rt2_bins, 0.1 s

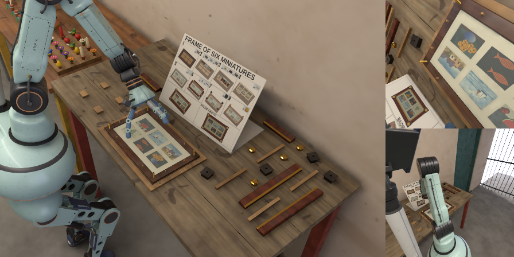R 273 -277 113, 0 -67 -74, -2 74 -67, 142, tips 0 -98 137, 85 49 136, -85 50 136. Base. Camera -273 -1152 1075, 46 56 -69, 78 -63 1

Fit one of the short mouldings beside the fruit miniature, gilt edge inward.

0 128 128 130 128 128 128 0 128 128 128 128 128 128 128 128 128 128 128 128
